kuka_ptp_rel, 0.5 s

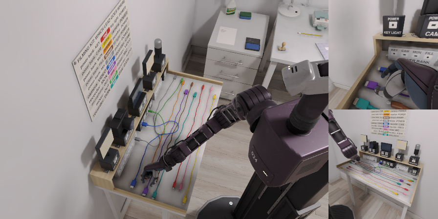R joints -12 30 -14 88 -8 -22 97, 427 -257 816, 45 46 -76, 71 -70 -1, 15, tips 13 20 104, 13 59 105, 6 36 62, -8 34 55, -18 33 50. Torso joints 823. Base. Camera 555 289 2048, -22 -58 -78, -93 36 0

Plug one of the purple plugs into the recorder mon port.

PTP_REL {A1 2.34, A2 -5.83, A3 1.92, A4 -6.34, A5 -4.50, A6 2.17, A7 -0.57}
GRIP(14.6)
